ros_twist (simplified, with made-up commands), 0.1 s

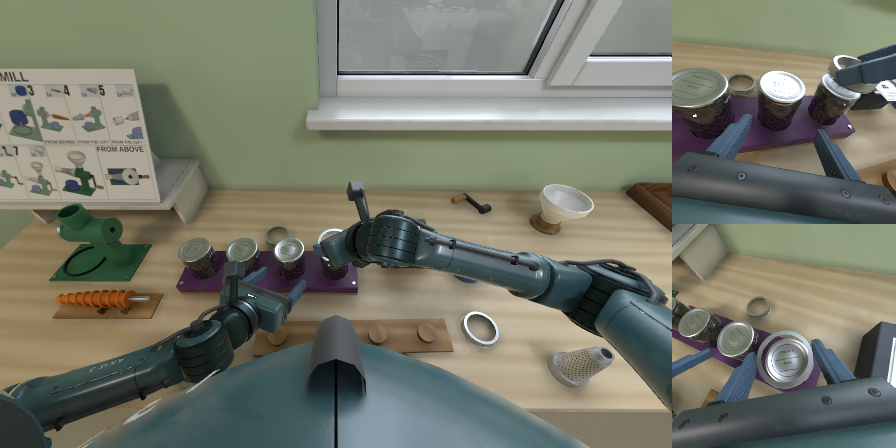R 451 2 146, 59 38 -72, 54 -84 0, 72. L 391 116 90, 82 -29 -50, -34 -94 0, 83. Base. Head 0 47. Camera 109 0 564, 68 0 -73, 0 -100 0

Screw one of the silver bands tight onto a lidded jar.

right_twist: {linear: {x: 0.008, y: 0.010, z: -0.063}, angular: {x: 0.00, y: 0.00, z: 0.00}}
right_gripper: {position: 0.062}
left_twist: {linear: {x: 0.000, y: 0.000, z: 0.000}, angular: {x: 0.00, y: 0.00, z: 0.00}}
left_gripper: {position: 0.083}
cmd_vel: {linear: {x: 0.000, y: 0.000}, angular: {z: 0.00}}
head: {pan: 0.00, tilt: 0.00}
